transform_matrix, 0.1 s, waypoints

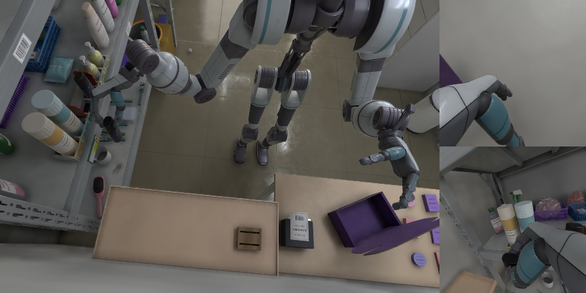R 378 -705 237, 72 -1 -69, 1 -100 3, 22, tips 21 36 153, 30 77 155, 6 79 154. L 570 136 380, 61 -78 15, -79 -61 4, 119, tips 21 13 152, 30 -130 154, 6 -130 154. Base. Camera 760 -348 1045, -37 4 -93, -5 100 6
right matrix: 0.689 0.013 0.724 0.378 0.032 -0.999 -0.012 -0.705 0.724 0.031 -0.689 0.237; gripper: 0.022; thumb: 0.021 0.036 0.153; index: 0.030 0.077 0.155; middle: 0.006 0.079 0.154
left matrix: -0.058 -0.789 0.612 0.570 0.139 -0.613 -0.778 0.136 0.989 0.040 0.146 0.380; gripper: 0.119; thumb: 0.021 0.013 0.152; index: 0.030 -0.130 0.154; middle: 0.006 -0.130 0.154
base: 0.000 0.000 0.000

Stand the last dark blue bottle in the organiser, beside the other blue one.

right matrix: 0.692 0.022 0.722 0.315 0.038 -0.999 -0.006 -0.743 0.721 0.032 -0.692 0.262; gripper: 0.007; thumb: 0.027 0.067 0.142; index: 0.029 0.057 0.147; middle: 0.007 0.069 0.150
left matrix: -0.060 -0.788 0.612 0.570 0.140 -0.614 -0.777 0.137 0.988 0.039 0.147 0.379
